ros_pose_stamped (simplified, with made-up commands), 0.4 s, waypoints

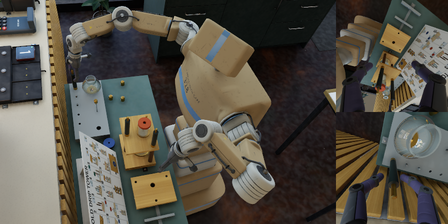R 544 -440 106, 17 3 -98, -15 99 0, 37, tips 0 -27 146, 0 27 146. L 289 241 317, 7 -16 -98, 92 40 0, 90, tips 0 54 146, 0 -53 147. Base. Camera 614 665 1436, -29 -47 -83, -93 35 13
right_pose: {position: {x: 0.5438, y: -0.4404, z: 0.1058}, orientation: {x: -0.076, y: 0.993, z: 0.008, w: 0.088}}
right_gripper: {position: 0.0374}
right_thumb: {thumb_x: 0.0000, thumb_y: -0.0272, thumb_z: 0.1464}
right_index: {index_x: 0.0000, index_y: 0.0268, index_z: 0.1461}
left_pose: {position: {x: 0.2887, y: 0.2406, z: 0.3172}, orientation: {x: 0.547, y: 0.832, z: -0.048, w: 0.075}}
left_gripper: {position: 0.0904}
left_thumb: {thumb_x: 0.0000, thumb_y: 0.0537, thumb_z: 0.1458}
left_index: {index_x: 0.0000, index_y: -0.0533, index_z: 0.1470}
base: {forward: 0.0000, left: 0.0000, turn_left: 0.000}

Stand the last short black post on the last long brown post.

right_pose: {position: {x: 0.5427, y: -0.4394, z: 0.1065}, orientation: {x: -0.076, y: 0.993, z: 0.008, w: 0.088}}
right_gripper: {position: 0.0373}
right_index: {index_x: 0.0000, index_y: 0.0277, index_z: 0.1461}
left_pose: {position: {x: 0.2887, y: 0.2404, z: 0.3172}, orientation: {x: 0.547, y: 0.832, z: -0.049, w: 0.075}}
left_gripper: {position: 0.0907}
left_thumb: {thumb_x: 0.0000, thumb_y: 0.0536, thumb_z: 0.1459}
left_index: {index_x: 0.0000, index_y: -0.0536, index_z: 0.1470}
base: {forward: 0.0002, left: 0.0001, turn_left: 0.000}
